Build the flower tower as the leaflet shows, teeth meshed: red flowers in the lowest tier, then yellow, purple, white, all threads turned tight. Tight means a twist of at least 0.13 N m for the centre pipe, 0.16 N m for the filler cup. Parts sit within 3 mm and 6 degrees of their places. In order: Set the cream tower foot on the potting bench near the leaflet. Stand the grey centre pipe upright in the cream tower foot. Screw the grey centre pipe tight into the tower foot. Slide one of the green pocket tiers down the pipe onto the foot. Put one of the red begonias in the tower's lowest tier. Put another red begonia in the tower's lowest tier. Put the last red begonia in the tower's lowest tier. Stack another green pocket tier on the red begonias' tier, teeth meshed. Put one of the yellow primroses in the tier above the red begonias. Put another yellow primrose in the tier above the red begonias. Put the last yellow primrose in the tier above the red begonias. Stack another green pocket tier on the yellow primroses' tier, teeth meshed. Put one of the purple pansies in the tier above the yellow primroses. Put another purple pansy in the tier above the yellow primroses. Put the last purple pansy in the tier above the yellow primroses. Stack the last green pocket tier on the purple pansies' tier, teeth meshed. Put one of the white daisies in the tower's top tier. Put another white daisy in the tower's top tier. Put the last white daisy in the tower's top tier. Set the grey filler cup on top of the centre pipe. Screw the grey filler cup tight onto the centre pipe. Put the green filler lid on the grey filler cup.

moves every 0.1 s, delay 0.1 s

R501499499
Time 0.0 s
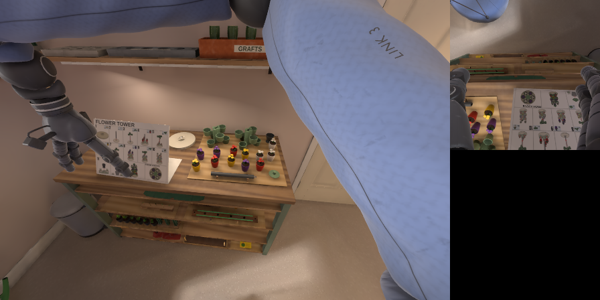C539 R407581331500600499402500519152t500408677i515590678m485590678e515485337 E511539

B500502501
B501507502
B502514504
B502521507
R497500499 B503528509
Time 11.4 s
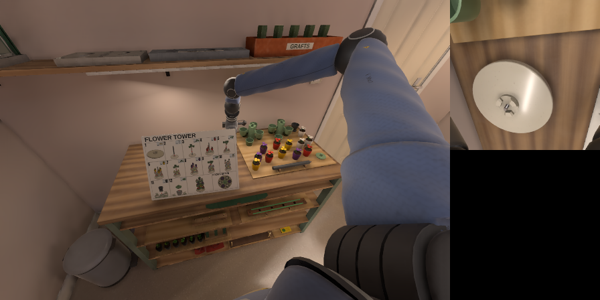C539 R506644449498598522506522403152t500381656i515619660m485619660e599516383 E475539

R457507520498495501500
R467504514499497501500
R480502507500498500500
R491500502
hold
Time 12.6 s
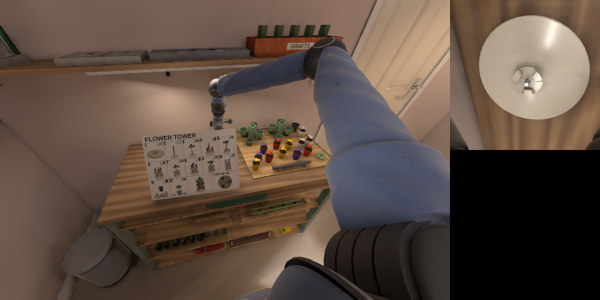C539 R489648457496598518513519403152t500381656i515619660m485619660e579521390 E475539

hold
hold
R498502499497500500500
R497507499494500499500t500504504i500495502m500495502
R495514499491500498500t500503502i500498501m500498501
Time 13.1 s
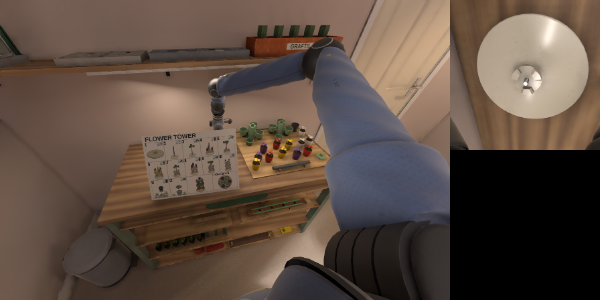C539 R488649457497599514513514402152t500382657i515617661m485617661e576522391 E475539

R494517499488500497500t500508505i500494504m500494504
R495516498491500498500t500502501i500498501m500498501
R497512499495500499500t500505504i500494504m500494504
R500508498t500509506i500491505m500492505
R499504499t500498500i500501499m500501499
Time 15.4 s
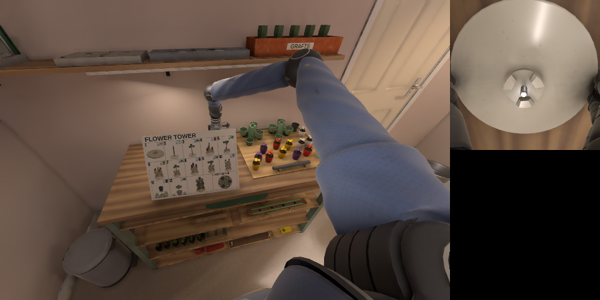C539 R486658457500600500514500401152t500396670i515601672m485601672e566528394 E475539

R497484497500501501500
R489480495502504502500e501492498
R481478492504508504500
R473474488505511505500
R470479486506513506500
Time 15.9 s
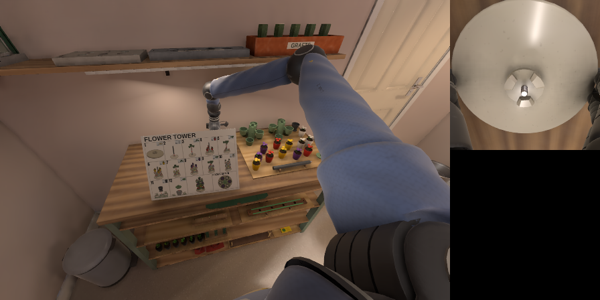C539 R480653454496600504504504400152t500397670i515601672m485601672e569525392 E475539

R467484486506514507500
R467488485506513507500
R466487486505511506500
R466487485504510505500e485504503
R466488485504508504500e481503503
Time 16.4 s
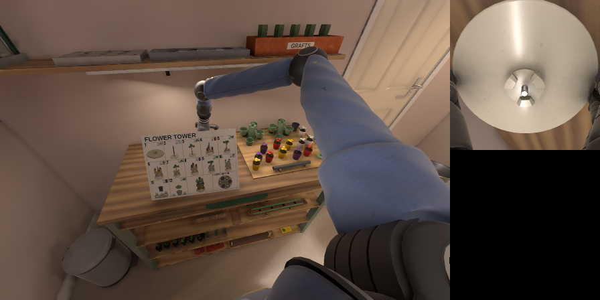C539 R464648448488598516480513403152t500397670i515602672m485601672e569527393 E475539

R466489486503506503500e479501502
R465489486502504503500e475500502
R466490486501502502500e472501502
R466491485500501501500e469502502
R466491486500501500500e468502501
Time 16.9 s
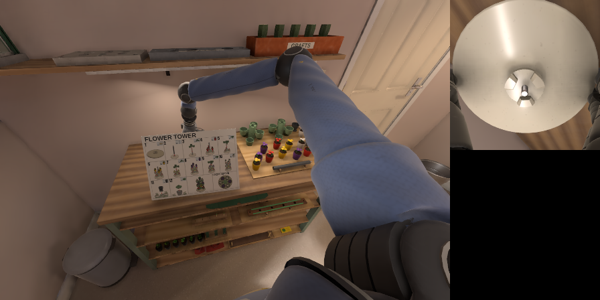C539 R442646440485596522468516407152t500398670i515602672m485601672e553527394 E475539

R465489487e467502500
R465490486500501501500e468502499
R465490485e467500498
R466490486501501501500e466502498
R466490486e466503497
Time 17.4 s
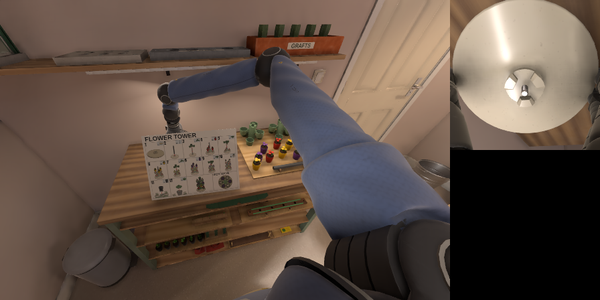C539 R425645434485597521466515407152t500398671i515602672m485601672e539527393 E475539

R466491485500501501500e465503496
R465491486e465503495
R466490486500501501500e464502494
R466491485e465502493
R468490483501501501500e467503493
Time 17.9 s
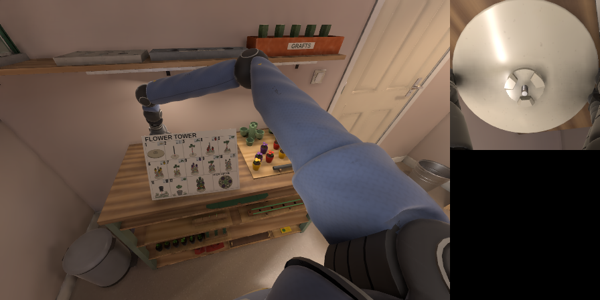C539 R406644427485597521464515408152t500398671i515602672m485601672e522528391 E475539

R471490481501502501500e471503493
R472490479500502501500e471502492
R474490476500502501500e472502492
R476491473e474502492
R479491471500502501500e477503493
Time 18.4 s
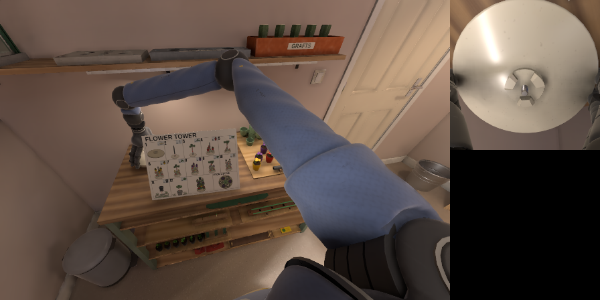C539 R389642417485596522460514410152t500398671i515602672m485601672e506529387 E475539

R481491469e477500492
R483491468499502500500e480500492
R485492466499502500500e480501492
R489494467499502500500e482502493
R492496468498503500500e484504494
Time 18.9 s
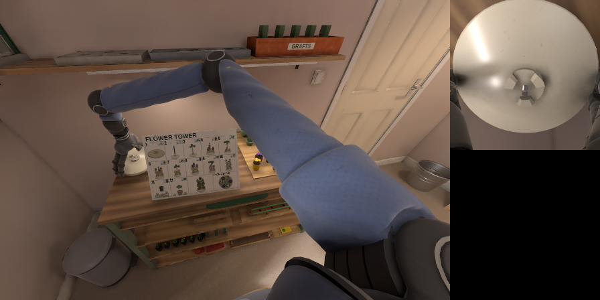C539 R379641401485597522456513411152t500398671i515602672m485601672e496529383 E475539

R495497470497503499500e487505495
R498498470496502498500e486497493
R502501471495502498500e487489492
R506502472495502497500e490494494
R509503473495501497500e494504498
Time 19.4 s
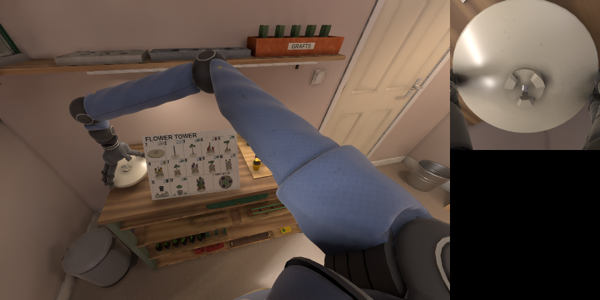C539 R377644384489598517452509413152t500398671i515602672m485601672e490527380 E475539

R510505473494502497500e497507500
R511504475494502496500e493497496
R511504474493502496500e491492494
R510503476494502497500e494499497
R509503480495501497500e497507500
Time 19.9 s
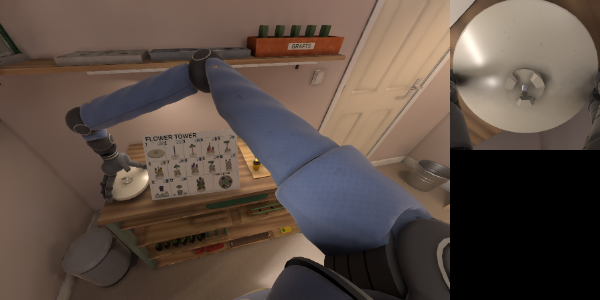C539 R383650370496600506449503414152t500398671i515602672m485601672e488527378 E475539

R507500485496501498500e497507500
R504497490497501499500e498505500
Re498502499
hold
R500493499
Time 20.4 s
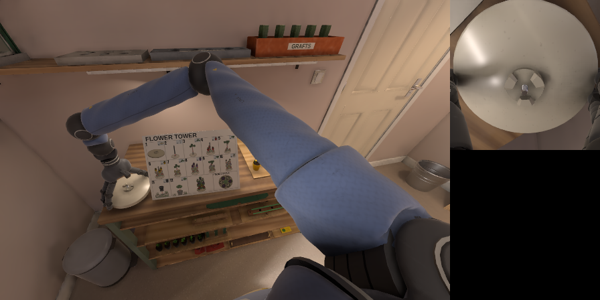C539 R386653363500600500447500415152t500398671i515602672m485601672e488529379 E475539

hold
hold
R499495498
R498497497
R498499497
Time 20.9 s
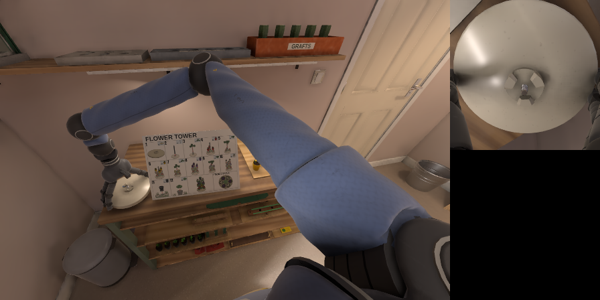C539 R386654363499600500447499415152t500398671i515601672m485601672e487530379 E475539

R498500497e492505497
R499500498e494504498
R500499498e496504499
R501498499500500500500e497503499
R501504499t500517507i500486506m500486506e499504500
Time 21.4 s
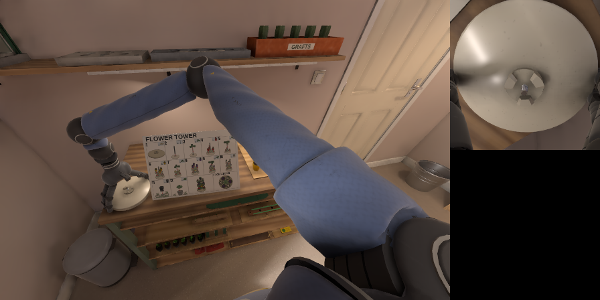C539 R385657363501600501447501415152t500398671i515602672m485601672e485532378 E475539

Rt500505503i500495502m500495502
R501502499t500499500i500501500m500501500
Rt500499499i500502498m500502498
Rt500498498i500503497m500503497
Rt500497497i500504497m500504497
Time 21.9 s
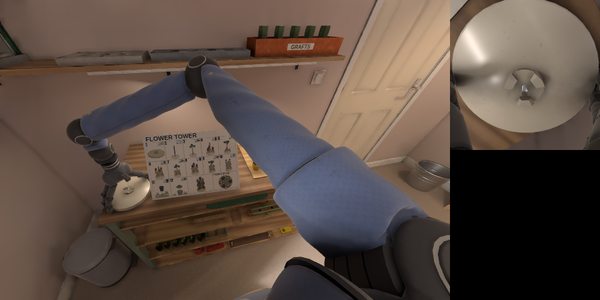C539 R385658363500600501447501415152t500395669i515604670m485604670e484531378 E475539

Rt500491493i500508493m500509493
Rt500494495i500506495m500507495
Rm500503497
Ri500501500
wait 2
R500492499
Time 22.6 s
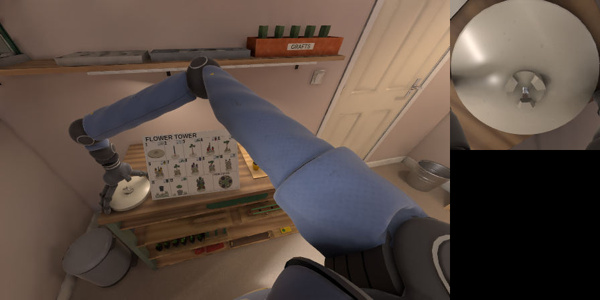C539 R385658363500600500447500415152t500388663i515611664m485610664e485532379 E475539

R500483498
R501472495500499501500
R503465490500497502500t500504503i500494504m500497503
R508460481500494504500t500512509i500486510m500489509e517476503
R512458473499491505500e524475505
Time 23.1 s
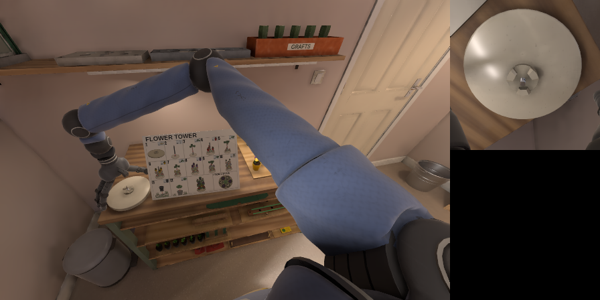C539 R386645360497600500450498413152t500390664i515608667m485609666e492522380 E475539

R513458470499490506500t500511508i500487508m500487509e527477506
R513459469498489506500t500511507i500487506m500486507e527481506
R514459468498489506500t500511505i500488504m500486505e528481505
R514459469499489506500t500511503i500490502m500488503e529482505
R517463473499490506500i500487501m500489501e530485505
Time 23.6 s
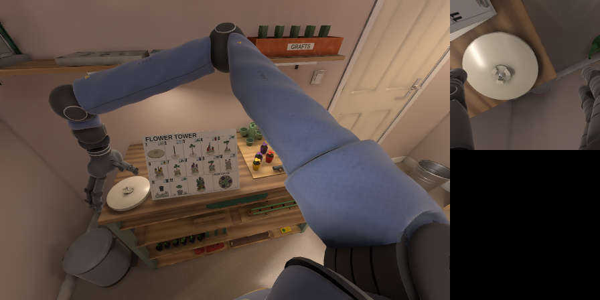C539 R393624345486599497467493406152t500407676i515589678m485590677e504511382 E475539

R521466477498490506500t500504500i500488500m500488500e534486506
R525472483498491505500t500505500i500489500m500489500e536491507
R529476489499492504500t500509499i500490499m500489499
R534482495500493504500t500510500i500489500m500489500
R538486501500494503500t500509499i500489500m500488500
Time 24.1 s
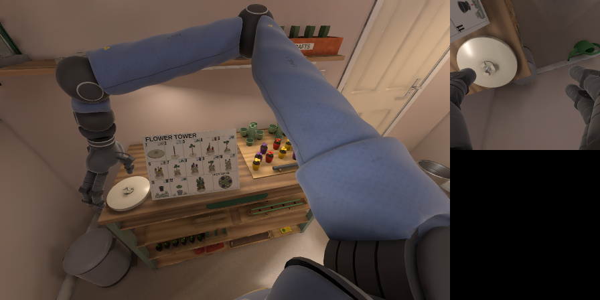C539 R406607334476597494485490402129t500419677i515571678m485572678e523503385 E475539

R542491507500494503500t500509500i500488500m500487500e555503508
R546495511500495503500t500509500i500488500m500488500e560505506
R549498514500496502500t500509500i500488500m500488500e563507504
R550499515501496502500t500509500i500488500m500488500
R549499515501496502500t500510500i500488500m500488500
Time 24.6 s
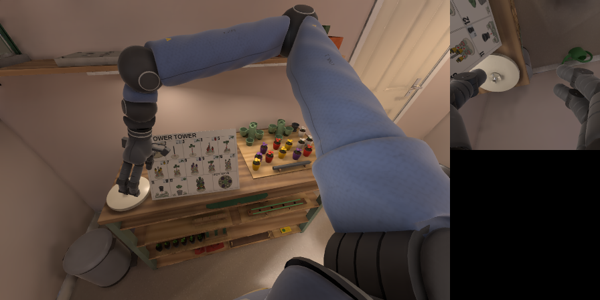C539 R433603340469595492497491401093t500435677i515551678m485551678e561505388 E475539

R549500515501496501500t500510500i500488500m500488500
R550500516501496501500t500510500i500488500m500488500e567512491
R550500516501496502500t500510500i500488500m500488500
R550500516502496502500t500511500i500489500m500488500
R549500517502496501500t500512500i500495500m500495500e566517481
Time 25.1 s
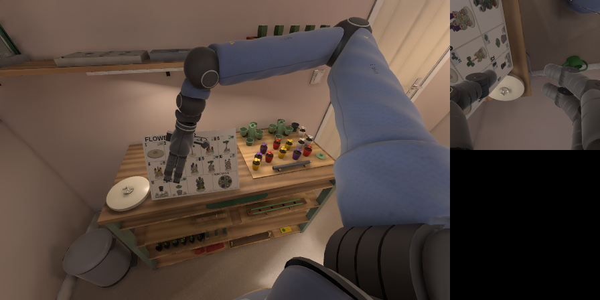C539 R461603349465593492505493400059t500451677i515533678m485533678e598513383 E475539

R549500517501496501500t500512500i500496500m500496500e566517476
R549500516501496502500t500512500m500498500e565522472
R550501517502496502500t500505500i500499500m500499500e563524469
R549501517502496502500t500505499i500494499m500494499e558523466
R548501517502497501500t500504500i500499500m500499500
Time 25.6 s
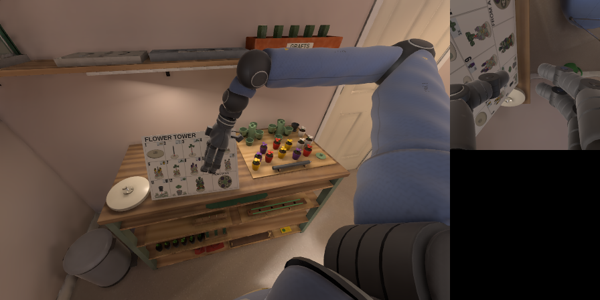C539 R486604359461592492512496401039t500466677i515527678m485527678e627522371 E475539

R549501517502497501500t500505499i500497499m500497499
R548501517502496502500t500511497i500494498m500494498
R548503517502497501500t500502500i500502500m500502500
R548505517502497501500
R546508517501497501500
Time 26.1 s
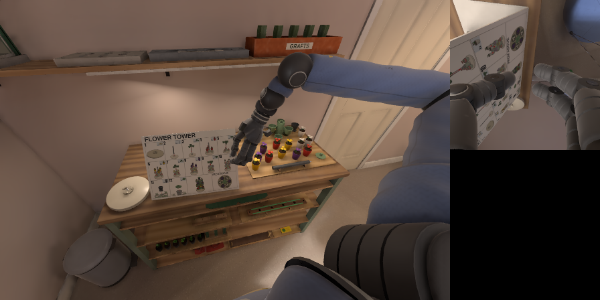C539 R513605369458590492519501402024t500475675i515522677m485522677e654536350 E475539

R546511518502498500500m500502501
R544514518502499500500
R543517517502499499500
R543520517502500499500
R541522516502501499500
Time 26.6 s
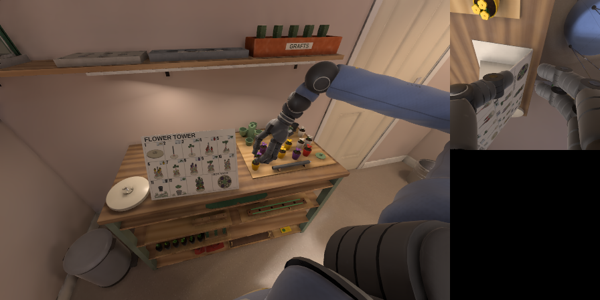C539 R539613380456589493523504403032t500472676i515526678m485527678e669549331 E475539

R541524516503501498500
R541525517
R541526517502500499500e510513479
R540526517503501499500e510513481
R540525517503501498500e508509481
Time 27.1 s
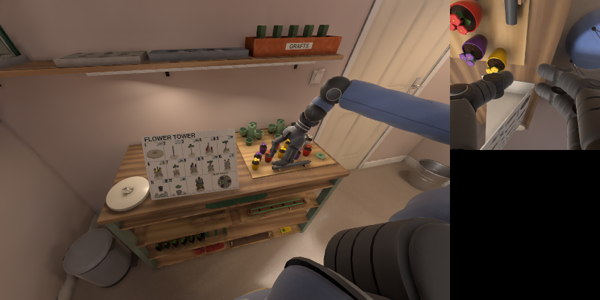C539 R564629391456590496523507403032t500472676i515526678m485527678e678557315 E475539

R538523516503501498500e506508484
R533521514
R523514510502501499500
R514508505
R506502501
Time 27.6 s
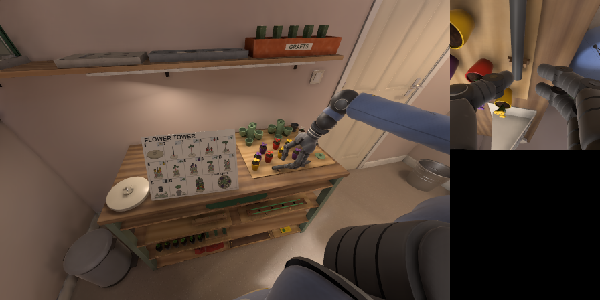C539 R581641398457590499522510403032t500472676i515526678m485527678e680561310 E475539

hold
R499498499
hold
R499499500
R499503502
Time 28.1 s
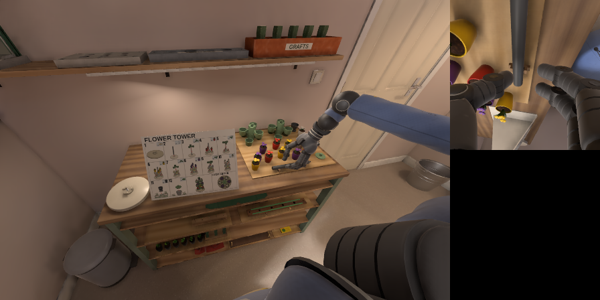C539 R583642399458591500522510403032t500472676i515527678m485527678e680561310 E475539

R499508504t500502500i500498500m500498500
R499513506t500503499m500497499
R498516506501500499500t500502500m500498500
R498515504t500503500i500498500m500497500
R499511502t500499500i500501500m500501500
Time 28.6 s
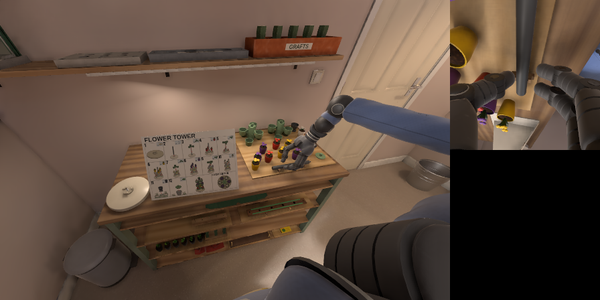C539 R582648402459591500522510403028t500474676i515525678m485525678e679560312 E475539

R499506501t500499500i500500501m500501500
R499504500m500501500
hold
Rt500504500i500496500m500496500
hold
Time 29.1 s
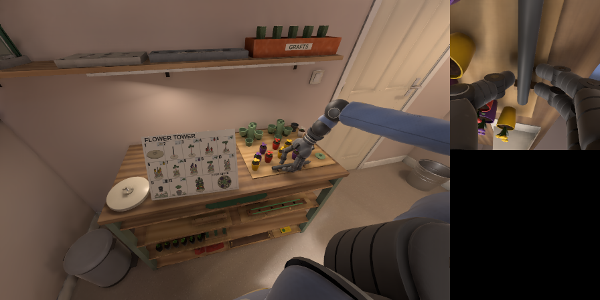C539 R582652403459591500522510403028t500474676i515524678m485525678e678559314 E475539

Rt500504500m500495500
Rt500504500i500497500m500495500
Rt500504500i500497501m500496500
Rt500501500i500497501m500495500
Rt500499500i500497501m500501500
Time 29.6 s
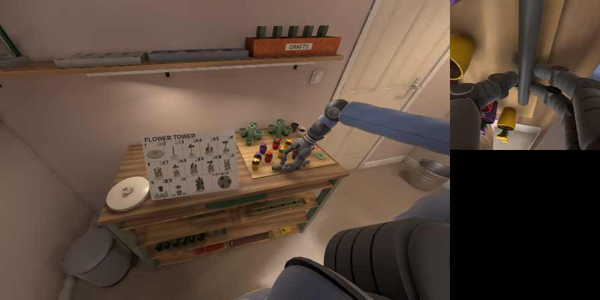C539 R582652404459591500522510403018t500480676i515521677m485519678e678559314 E475539

Ri500496501m500501500
Rm500501500
Rt500505499i500498500m500496499
Rt500513495i500493497m500489496
Rt500520492i500487495m500484494
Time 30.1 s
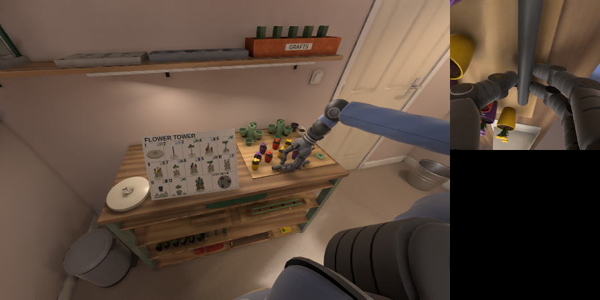C539 R582652404459591500522510403016t500480676i515519678m485517678e678559314 E475539

Rt500520491i500485494m500484494
hold
hold
R500495497
R500489495
R496479492t500517493i500487496m500487495
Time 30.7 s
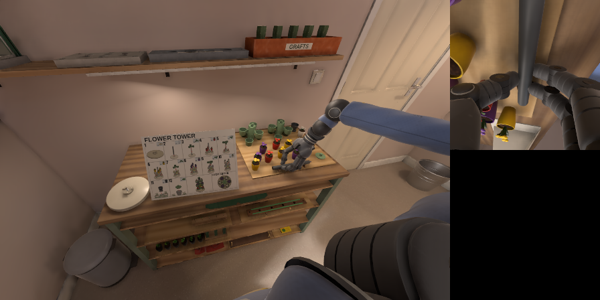C539 R582651403459591501522510403013t500481676i515518677m485516677e678559313 E475539

R491471489501499500500t500513495i500490497m500490497
R479469486501497499500t500514494i500489496m500489496
R466471486501496498500t500516493i500487495m500487495
R458471485502496497500t500518492i500486494m500486494
R457472485502495497500t500519492i500485494m500485494
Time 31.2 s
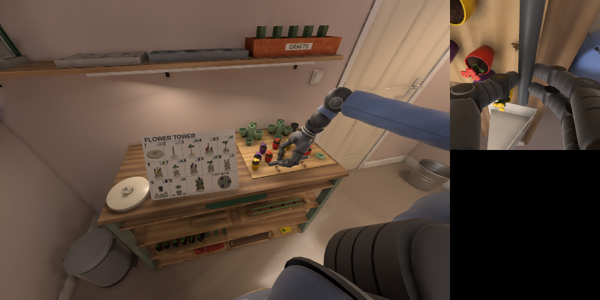C539 R571636397461592501526512404013t500481676i515518677m485516677e678558314 E475539

R457472484502495497500
R457472484502495498500
R457471483502495498500
R456472483502495497500
R456473484502495497500e479479532
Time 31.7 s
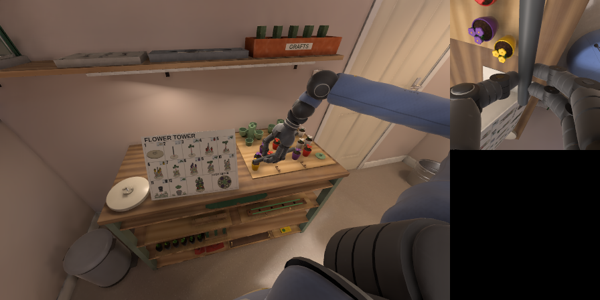C539 R548621388466594503535515408013t500481676i515518677m485516677e670551329 E475539

R456473485502494498500e477476531
R454472484504493498500e473473532
R454476484505493498500
R455480486505492499500
R455482487506490499500
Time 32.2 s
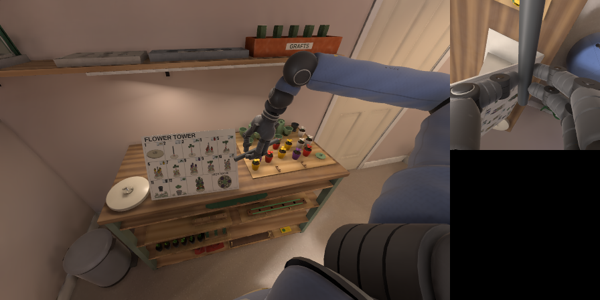C539 R524608380470595506546520414013t500481676i515518677m485516677e655536348 E475539

R454486488508489500500e468478526
R453488488509488500500e467478525
R454490489509488500500e466481524
R453492490510487501500e464484523
R452493491511486501500e462486523
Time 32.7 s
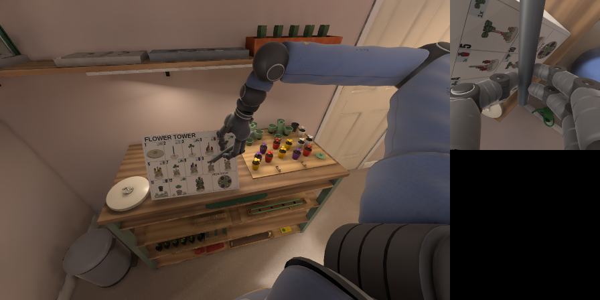C539 R498602374469594514564532430013t500481676i515518677m485516677e634522365 E475539

R452494490512486501500e461487522
R453494490512486501500e460488520
R454494490512486501500e460488518
R454495491512486500500e457490518
R455497491512486500500e456491515
